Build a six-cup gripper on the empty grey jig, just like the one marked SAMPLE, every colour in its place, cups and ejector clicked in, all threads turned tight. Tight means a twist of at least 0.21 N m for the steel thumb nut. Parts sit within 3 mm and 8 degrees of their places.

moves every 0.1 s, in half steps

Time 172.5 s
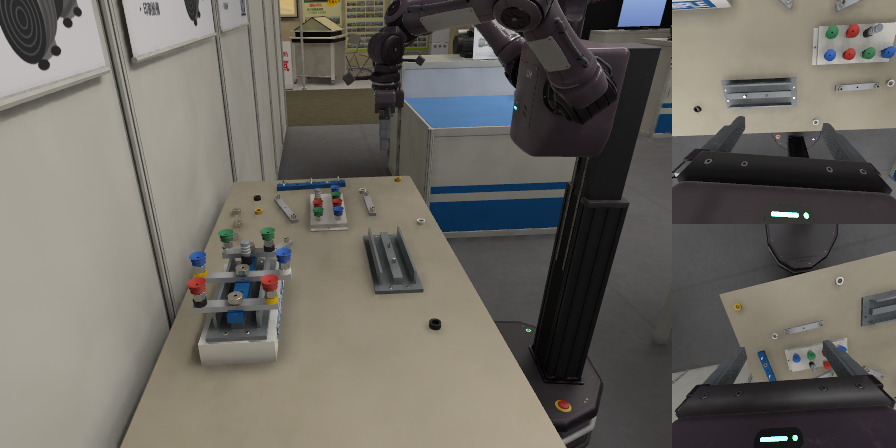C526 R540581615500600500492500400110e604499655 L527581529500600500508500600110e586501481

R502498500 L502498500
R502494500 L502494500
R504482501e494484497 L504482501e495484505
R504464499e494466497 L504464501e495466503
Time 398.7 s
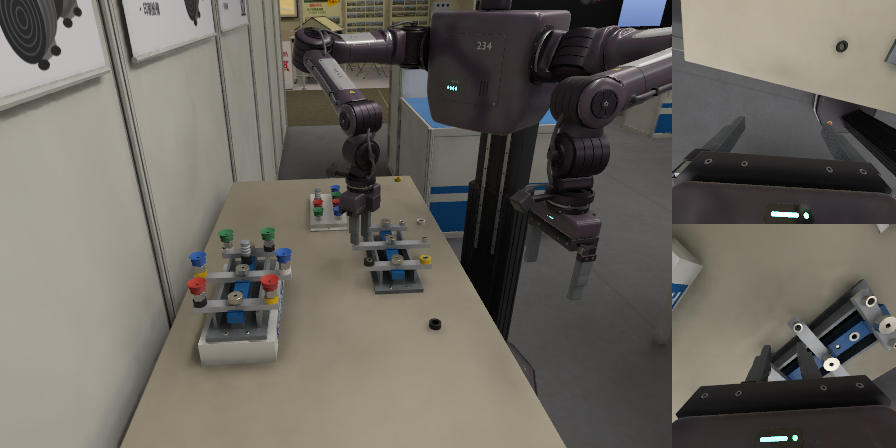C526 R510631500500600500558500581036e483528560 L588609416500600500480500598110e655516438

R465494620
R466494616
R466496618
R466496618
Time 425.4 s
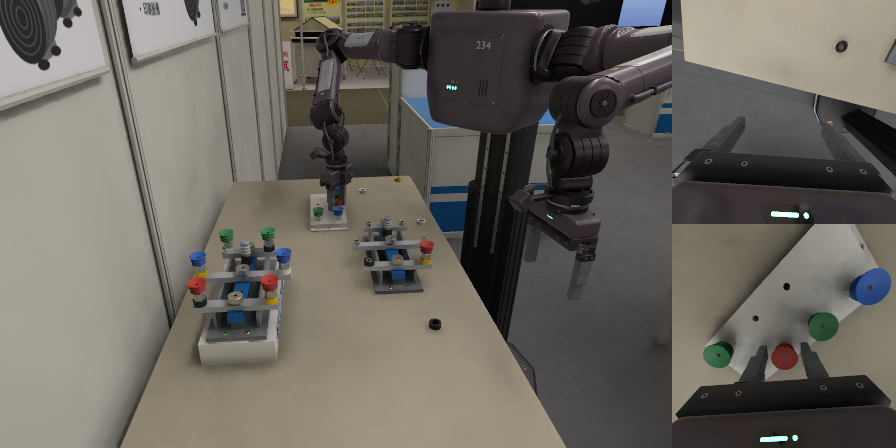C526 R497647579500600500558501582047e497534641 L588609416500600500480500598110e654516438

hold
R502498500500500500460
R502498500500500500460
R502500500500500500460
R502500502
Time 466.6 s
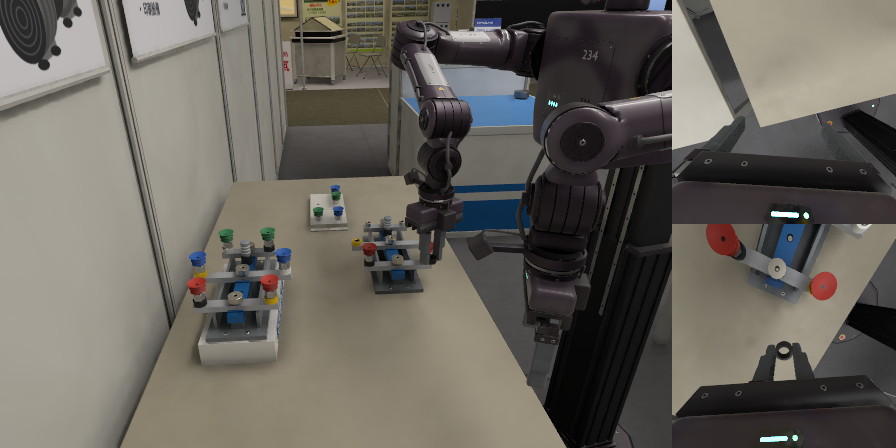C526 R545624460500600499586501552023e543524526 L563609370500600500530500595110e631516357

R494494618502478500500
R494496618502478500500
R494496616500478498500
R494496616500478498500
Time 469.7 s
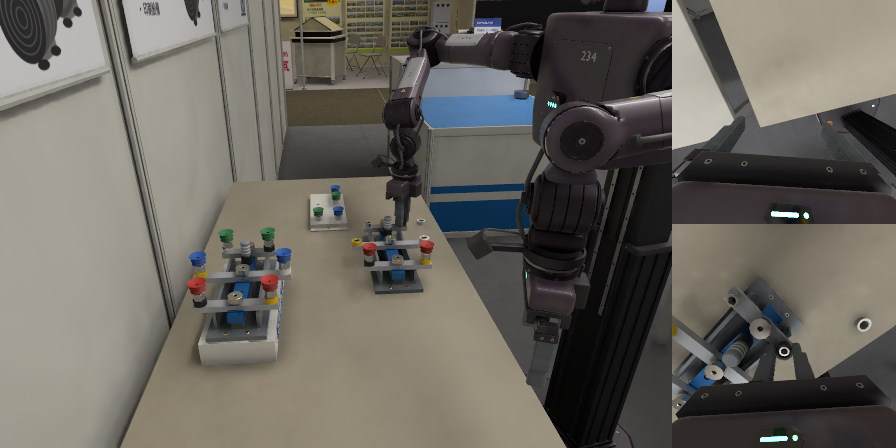C526 R541638531500600500557500582023e562531592 L563609371500600500530500595110e632517357

R502506502e497504493
hold
R502500502
hold
R502500502500500500515
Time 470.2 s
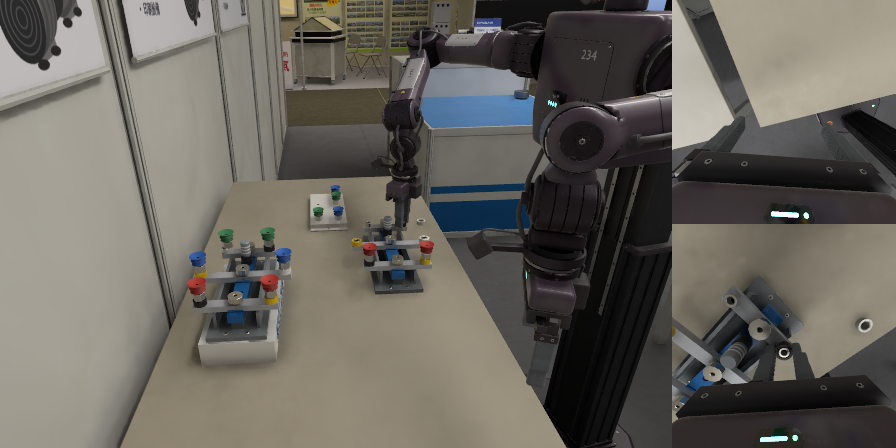C526 R541639531500600500557500582023e562531592 L563609371500600500530500595110e631516357

hold
hold
hold
hold
hold
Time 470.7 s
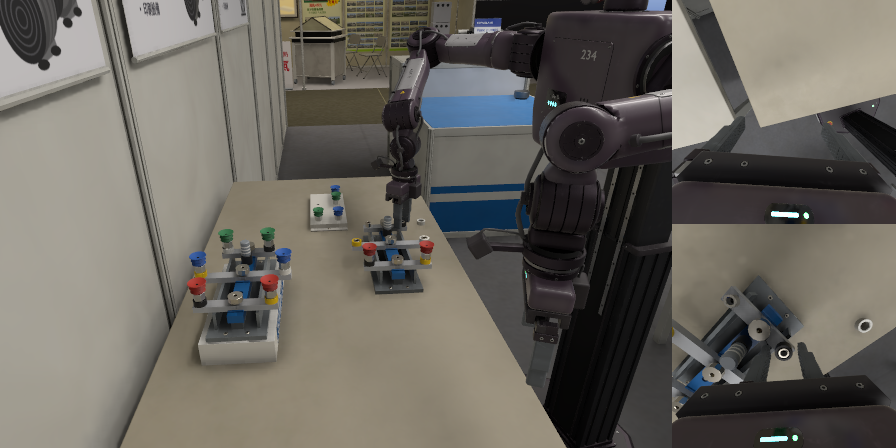C526 R541639531500600500557500582038e562531592 L563609371500600500530500595110e631516357

R502496500
R503484505
R510472514
R527470538
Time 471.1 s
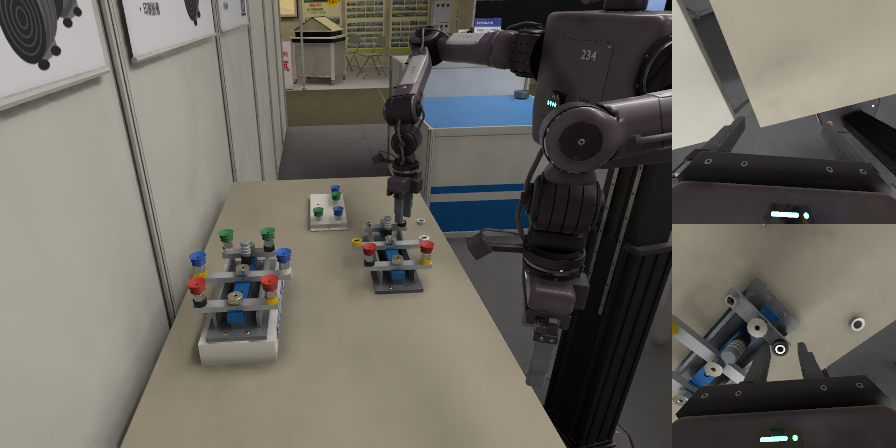C526 R542635533500600500557500582038e564530594 L563609370500600500530500595110e632516357

R544478569
R555498589
R562518596
R557528590
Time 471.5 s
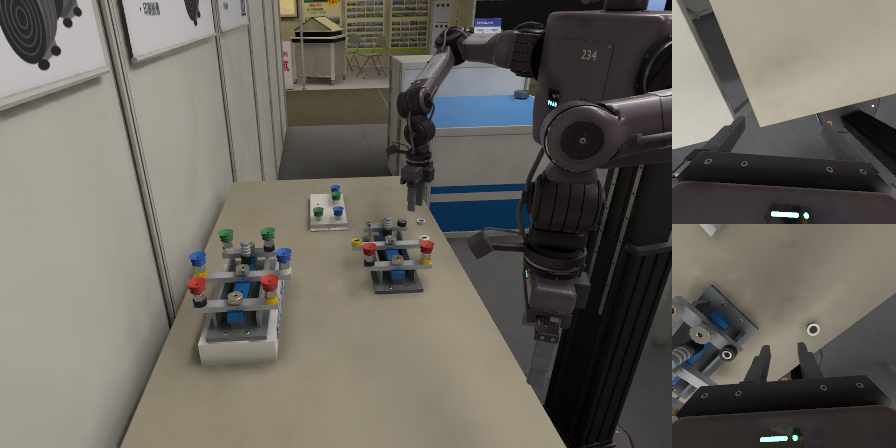C526 R554636553500600500557500582038e585532608 L563609371500600500530500595110e632516357

R545528574
R531526549
R518522529
R508512513502500500500
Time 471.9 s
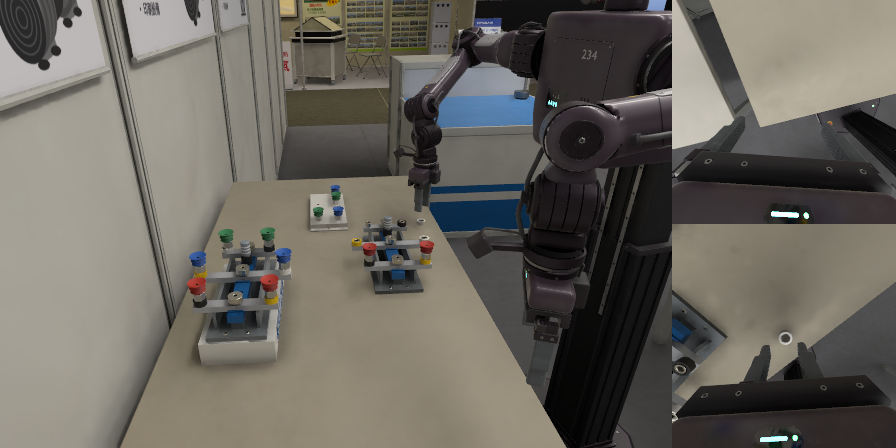C526 R560641562500600500557500582038e599533613 L563609371500600500530500595110e631516357

hold
hold
hold
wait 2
R502498498
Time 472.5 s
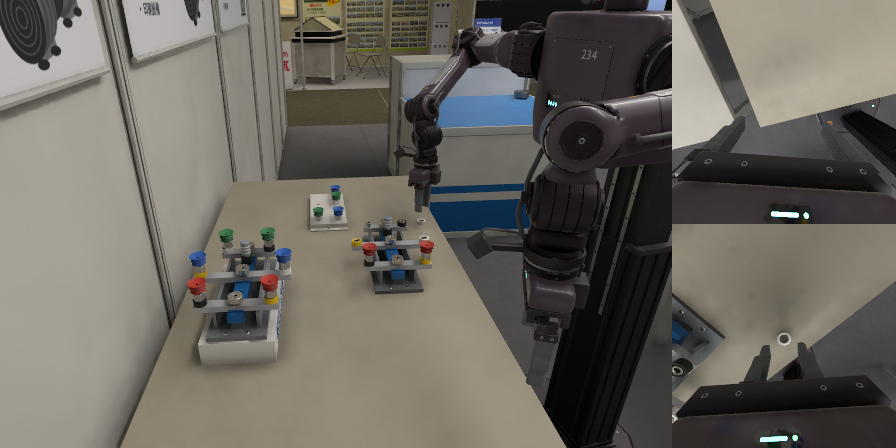C526 R560641562500600500557500582038e599533613 L563609371500600500530500595110e631516357

hold
hold
hold
R502516500
R502532500
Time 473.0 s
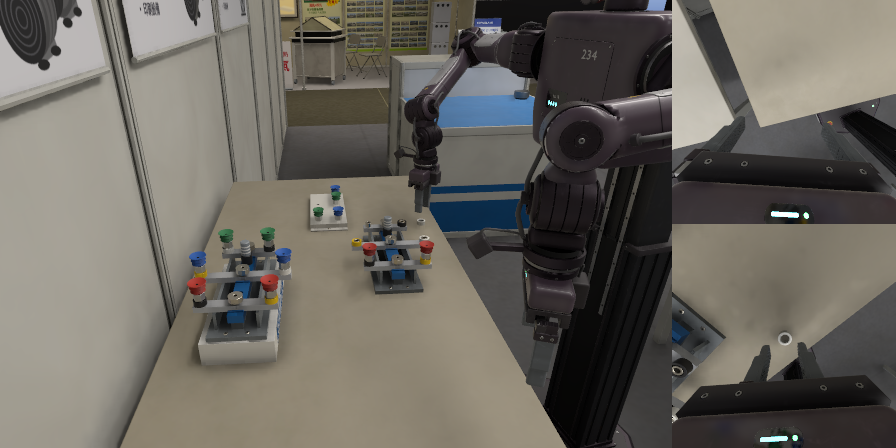C526 R560643562500600500557500582038e598533612 L563609371500600500530500595110e631516357

R502542502
R500544502
R502536500
R502522500498500500500
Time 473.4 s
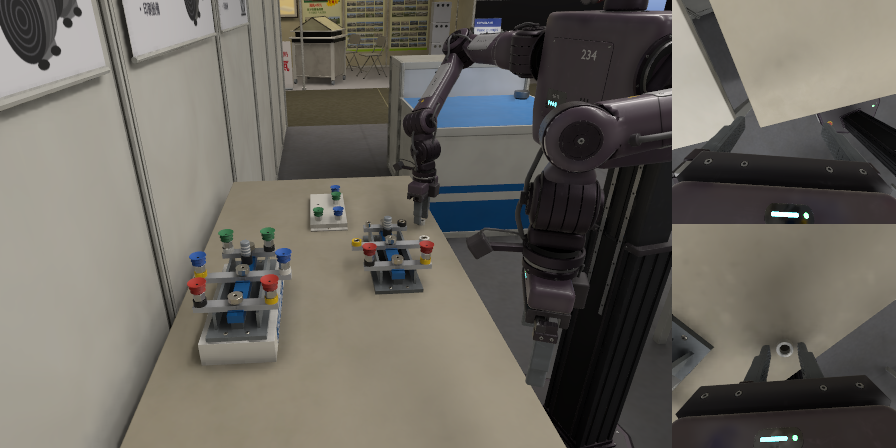C526 R560652562500600500557500582038e592534610 L563609371500600500530500595110e631516357

R502510500
R504502501500500500500e498504498
Re500504498
R502498500
